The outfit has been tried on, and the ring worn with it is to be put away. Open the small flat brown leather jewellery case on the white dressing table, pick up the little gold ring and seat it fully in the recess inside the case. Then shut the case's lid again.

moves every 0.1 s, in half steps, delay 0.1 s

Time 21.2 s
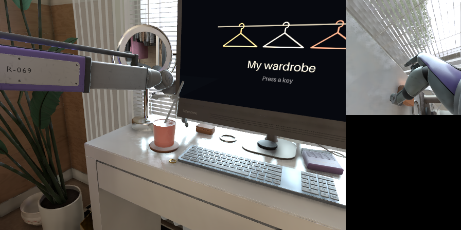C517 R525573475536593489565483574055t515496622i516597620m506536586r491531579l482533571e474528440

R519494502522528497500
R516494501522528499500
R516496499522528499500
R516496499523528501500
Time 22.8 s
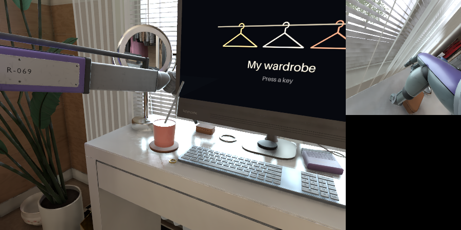C517 R540573475525596515597475495055t515496622i516597620m506536586r491531579l482533571e482530448

R508502488509526514500
R502500481507526515500
R497498476507528515500
R492496471505528515500
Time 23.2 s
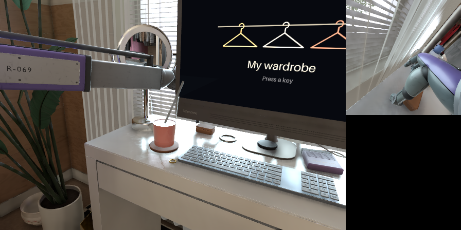C517 R541573472519597517596486476055t515496622i516597620m506536586r491531579l482533571e485527449

R489494468503528516500
R488494462501528514500
R485492460498528511500
R486492464498526509500
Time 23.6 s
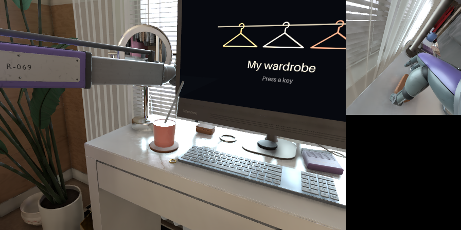C517 R538572465513598516591495458055t515496622i516597620m506536586r491531579l482533571e486524448

R487494470497522507500
R491498479497514505500
R495500489
R499500496498502500500
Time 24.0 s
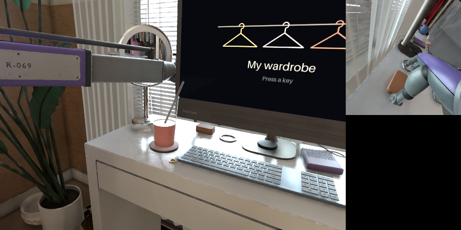C517 R536571460511598513586497449055t515496622i516597620m506536586r491531579l482533571e486522448

hold
hold
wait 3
R497516503
R493530506
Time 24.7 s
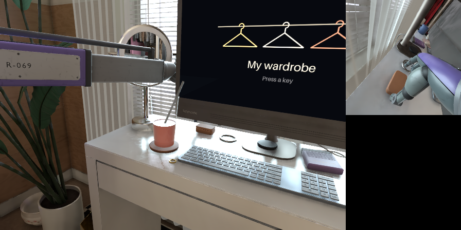C517 R537571460511599513586497448055t515496622i516597620m506536586r491531579l482533571e487523448

R493536506500502500500
R497532503
R498520500
hold
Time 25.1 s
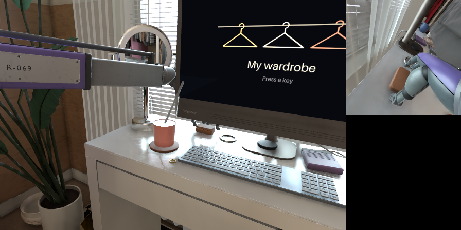C517 R536577461512599513585497448055t515496622i516597620m506536586r491531579l482533571e486528449

hold
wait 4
R498498500
hold
hold
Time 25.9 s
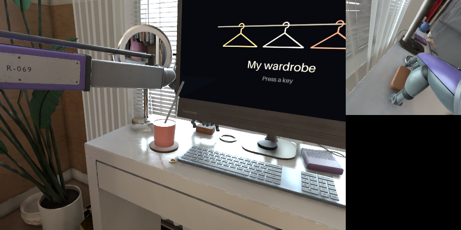C517 R536577461512599513585497448055t515496622i516597620m506536586r491531579l482533571e486528449

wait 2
Rt499503500i499491498
Rt499505500i499488494
Rt500505500i500490493
Rt500505500i500494493
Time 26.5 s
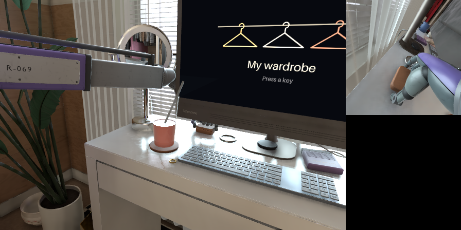C517 R536577461511599513585497448047t515500622i515587617m506536586r491531579l482533571e486528449

Rt500503500
Rt500504500i500496502r500500499l501500500
Rt500509501i501493503m500499496r500499496l501499497
Rt500513501i501490502m500498496l502499496
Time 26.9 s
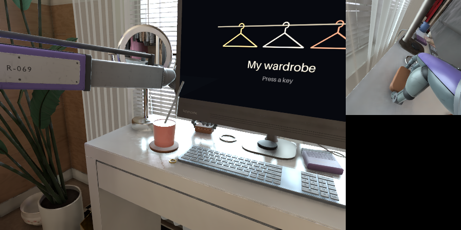C517 R536577461511599513585497448044t515501622i515585614m506536586r491531578l482532570e486528449

Rm500498496r500499496l502499496
Rt501514500i502488495m500498496r500499496l502499496
Rm500498496r500499496l501499496
Rm500499496r500499496l501499496
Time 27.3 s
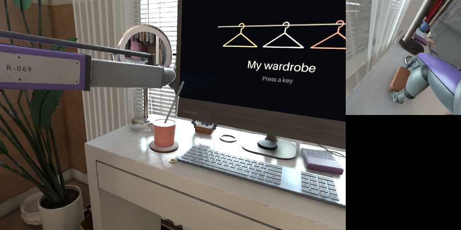C517 R536577461511599513585497448041t515502622i515584613m506533581r492530574l483531564e486527449

Ri501490498m500499496r500499496l501499496
R500500498m500499496r500499496
R500488500500496498500m500499496r500499496l500500498
R502478502497492497500t500514500m500499496r500499496
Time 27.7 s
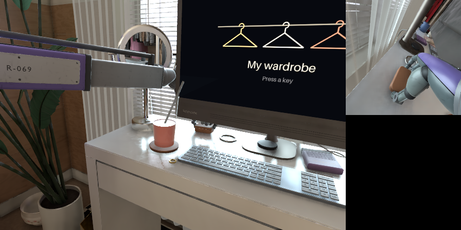C517 R536577461511599513585497448041t515501622i515583612m507532576r492528569l484530560e486527449

R505478505493486495500
R508486508490480492500i501491499m500500497r500500497l500501499
R508492510488476490500
R506494511488474490500
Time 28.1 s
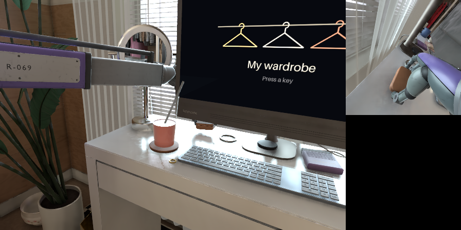C517 R537574462514599509590491457040t515502622i515583612m507531571r492528566l483530558e485526449

R504494509486474491500t501514500m500501499r500501498l501501499
R502496510487474488500
R502496510487474488500
R500498510488474490500r500500498
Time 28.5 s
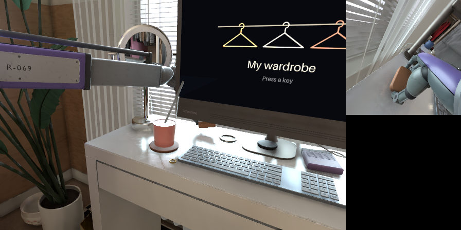C517 R539572464520598503595482475041t515502622i515583612m507532570r492529565l484531556e483527449

R498498511488474492500
R496498509488476492500
R494496510488476492500
R492498510486474493500
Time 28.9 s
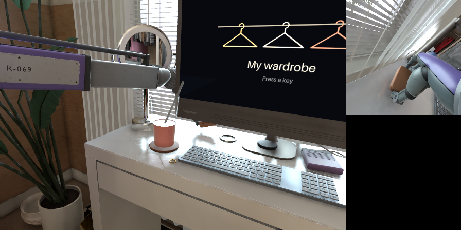C517 R539572466525597498597475493041t515502622i515583612m507532570r492528564l484531556e481528448

R490498510486474493500
R490498508487474495500
R486498509487472495500
R486500509487472497500
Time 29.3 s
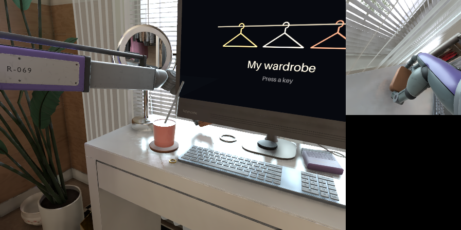C517 R537571468529595494595472513041t515502622i515583612m507532570r492528564l484531556e478529446

R482500510487472497500
R482500510487472499500
R479500509486472501500
R481500508486472501500
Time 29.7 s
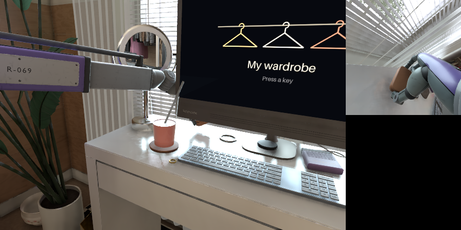C517 R534571470532594491590472533041t515502622i515583612m507532570r492528564l484531556e476528444

R479500507486472503500
R479500507487472505500
R477500505485474505500
R474500504485474507500
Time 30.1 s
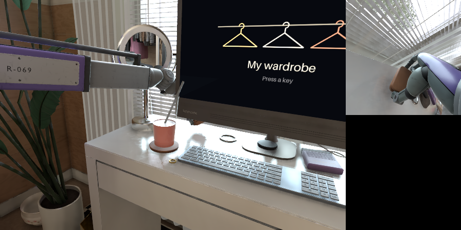C517 R530571471532594487583478552041t515502622i515583612m507532570r492528564l484531556e475527443

R472500502486474509500
R471500500488476509500
R473500498490480508500
R477502497492484508500
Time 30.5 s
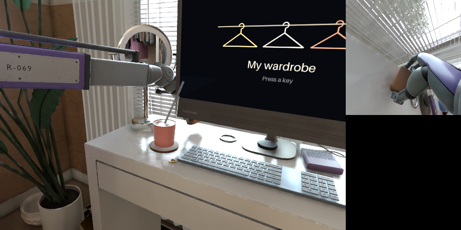C517 R525571472530594484573488567041t515502622i515583612m507532570r492528564l484531556e474524441

R485500497495490505500
R494500499
hold
hold
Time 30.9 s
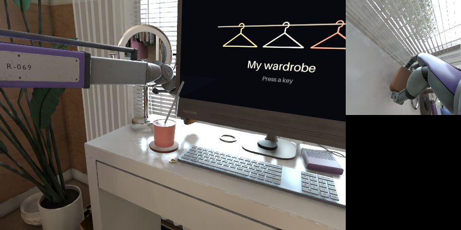C517 R523571471529594482570492571041t515502622i515583612m507532570r492528564l484531556e473523441

R485500497495494505500
R472500492492486510500
R458500487488480513500
R453500484489480515500
R444502479489482517500
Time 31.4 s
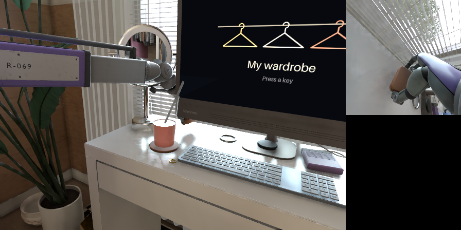C517 R517571470525595479563501578041t515502622i515583612m507532570r492528564l484531556e471520438

R439502472490484519500
R435502467490488521500
R433500464491492523500
R429500458491496523500
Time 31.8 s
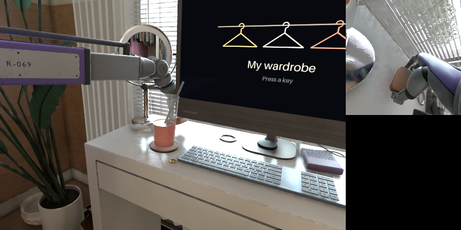C517 R505571464515596475554513583041t515502622i515583612m507532570r492528564l484531556e467517434

R426500453491500524500
R423500449493504524500
R423500447493506524500
R425500447493510524500
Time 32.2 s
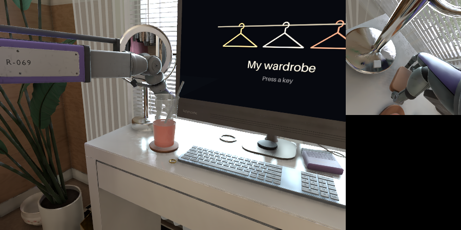C517 R490571455501596471551525582041t515502622i515583612m507532570r492528564l484531556e460515427

R427500448491512524500
R426500444491514524500
R426498442489516525500
R428498442489520525500
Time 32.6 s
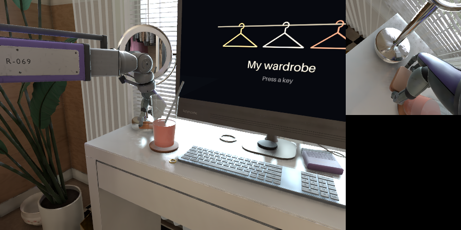C517 R475570445484593467552537577041t515502622i515583612m507532570r492528564l484531556e453513420

R434498443487522525500
R443500443487522525500
R449500444485524524500
R459500445484526522500
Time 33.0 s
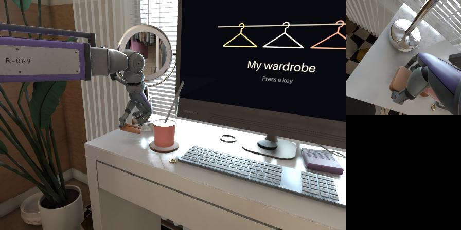C517 R462570433465586463555551566041t515502622i515583612m507532570r492528564l484531556e449513413

R470498447486526519500
R482498447487526517500
R492500444487526515500
R506500441488528513500
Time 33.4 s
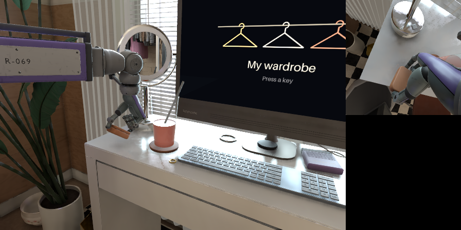C517 R456569423448578464558563551041t515502622i515583612m507532570r492528564l484531556e450513407

R519500438490528508500
R535500435493530504500
R547502434496530499500
R556502439499530494500
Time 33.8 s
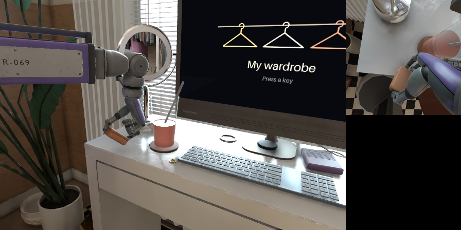C517 R461568411438573471564568536041t515502622i515583612m507532570r492528564l484531556e456513397

R560500448500526492500
R569500452501526485500
R580500452504526481500
R591500449505526474500
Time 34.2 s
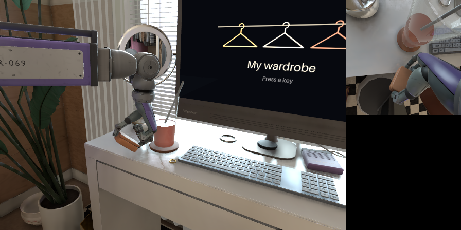C517 R473568401438577484574564523041t515502622i515583612m507532570r492528564l484531556e463512387

R600500450506526470500
R606502450505528466500
R606504450507526466500
R608504450507524466500
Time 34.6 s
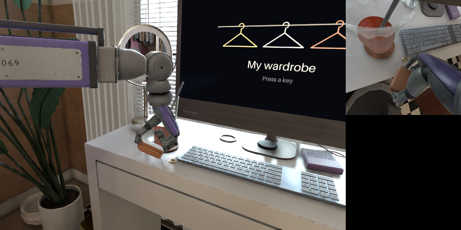C517 R493569392452588497587548511041t515502622i515583612m507532570r492528564l484531556e471512377

R608506450505524466500
R606508450505524468500
R606510450505524468500
R606512450505522468500
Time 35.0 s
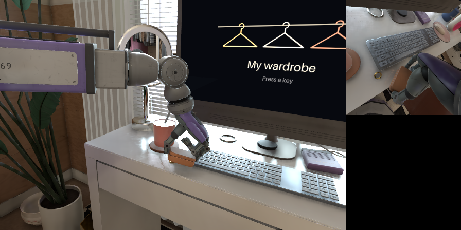C517 R515570382471595508596529498041t515502622i515583612m507532570r492528564l484531556e479514368

R606514450503522467500
R604516451503522469500
R602516453505522468500
R591518458504520471500
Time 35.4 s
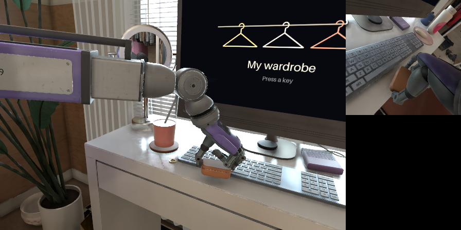C517 R536572372492599513598510484041t515502622i515583612m507532570r492528564l484531556e489520362

R577518467503518475500
R549522481502512483500
R523526493
R504520499
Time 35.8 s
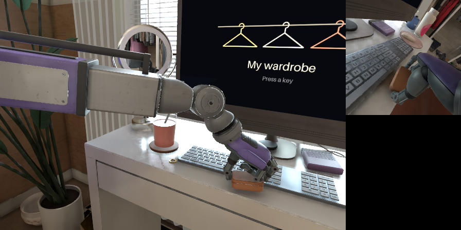C517 R550576366506598516597498474041t515502622i515583612m507532570r492528564l484531556e494526359

hold
hold
hold
Rt503511500i500492499
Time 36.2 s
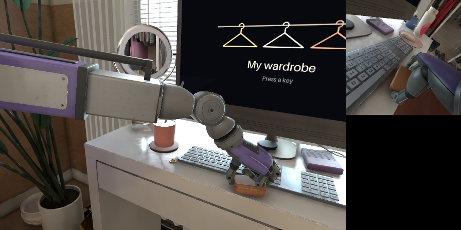C517 R550578366507598516596497474041t515502622i515584612m507532570r492528564l484531556e494527359

Rt500503501i500497500r500500499
Rt500500501i500500501r500500499
Rt499500501i501501501r499500500
Rt500500501i501501502r499500500
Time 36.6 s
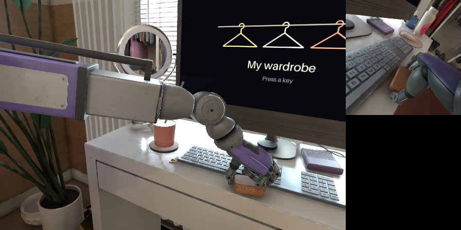C517 R550578366507598516597497474043t515500622i515585613m507532570r492528564l484531556e494527359

Rt500500501i500501503r500500499
Rt501498500i500502505r500500499
Rt500495499i500507507m500501505r500500503l500500502
Rt499494499i500507505m500502509r500499505l499500508
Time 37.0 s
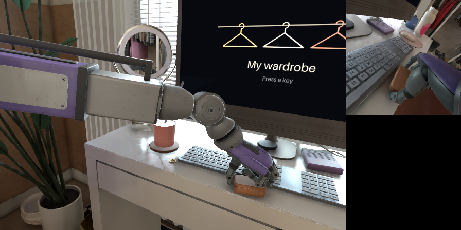C517 R550578366507598516596497474048t516498623i515590619m507533571r492528565l483531556e494527359

Rt499497499i500505502m500502509r499502509l500499508
Rt499500500i500504500m500502508l499500506
Rt500502500m500502507r500501504l500500505
Rt500502500m500502506r500501503l500500504
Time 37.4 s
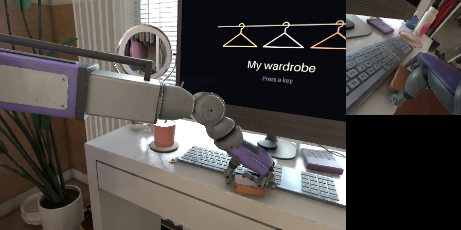C517 R550578366507598516596497474055t515496622i515596621m507535583r491530574l482531565e494527359

Rr500501503l500500504
hold
Rr500501501l500501502
R498500500
R498500498508500498500l500501502
R497500497518500496500
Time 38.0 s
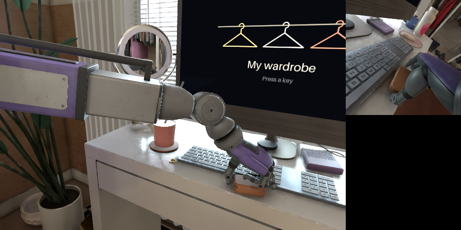C517 R550578366507598516597497474054t515497622i515597621m507537586r492531578l482531569e494527359

R496500493525502494500l500501501
R496500493529502494500
R494500491531502493500
R494500491533502491500
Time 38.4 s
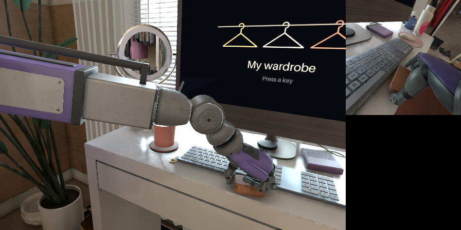C517 R550578366511594533596498473054t515497622i515597621m507537586r492532578l482532570e492529351

R494502491533502491500
R496502493531500493500
R496500493531500493500
R496502493533502493500
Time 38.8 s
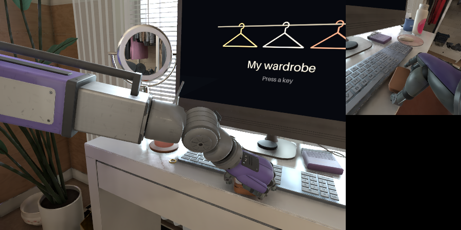C517 R550577365516584552596499472054t515497622i515597621m507537586r492532578l482532570e489534343

R494502491533502493500
R494502493533502493500
R494502493531502493500
R497502495529502494500
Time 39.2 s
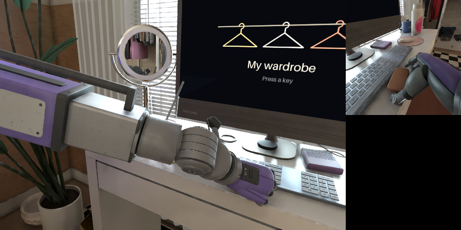C517 R549577364520570568596501470054t515497622i515597621m507537586r492532578l482532570e487539336

R497502495525502494500
R498502498519500494500
hold
R498502500504500499500
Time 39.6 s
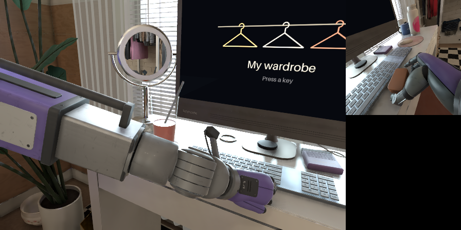C517 R549576363523558578595502470054t515497622i515597621m507537586r492532578l482532570e486544333

R498502500
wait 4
R498502502
hold
hold
hold
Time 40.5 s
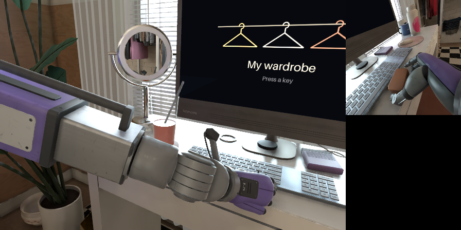C517 R549576363523557579595502470054t515497622i515597621m507537586r492532578l482532570e486544333

Rt500503500i500497501
Rt501505500i500495501
Rt500505500
Rt500505500i500497501
Rt500504498i500495495
Rt500504497i500494493
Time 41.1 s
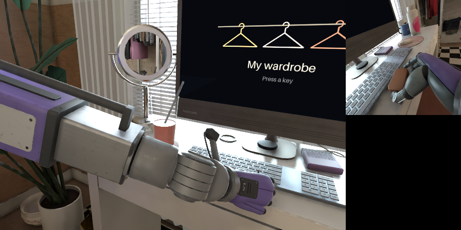C517 R549576363523557579595502470045t515503622i515591622m507537586r492532578l482532570e486544333

Rt500503497i500496495
Rt500503502i500497504m500499500
Rt500507503i500492506m500498496r500499496l501499497
Rt500511502i501488504l502499496
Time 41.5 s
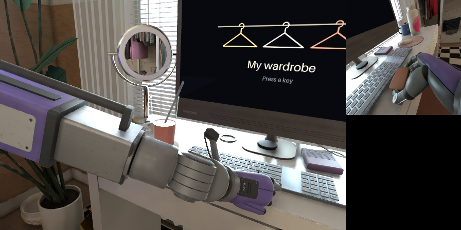C517 R549576363523557579595502470042t515505621i515589620m507536586r492532578l482532570e486544333

Rm500498496r500499496
Rt500513499i501488497m500498496r500499496l502500496
Rm500499496r500499496l501499496
Rm500499496r500499496l501499496
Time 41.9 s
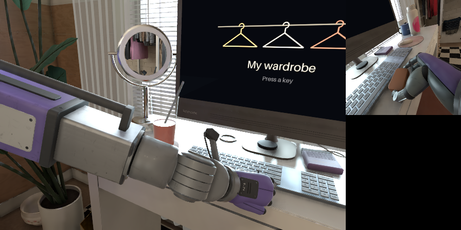C517 R549576363523557579595502470040t515505622i515587620m507533580r492530573l483531564e486544333

Rt501512500m500499496r500499496l501499496
R498500502498500500500i501489500m500499496r500499496
R498498502490500502500m500499496r500499496l500500498
R499494504480500504500m500499496r500499496l500501498
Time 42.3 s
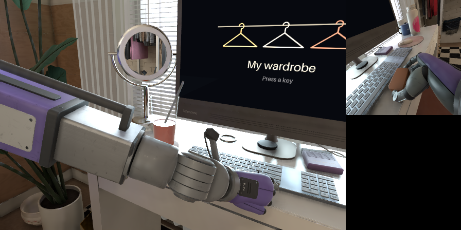C517 R549576363523558578595503470039t515505622i515587619m507532575r492529569l484530560e486543333

R499490506471500506500
R500486510465500510500t500512500m500500497r500500497l500501499
R501486512459500511500
R502484510459500511500
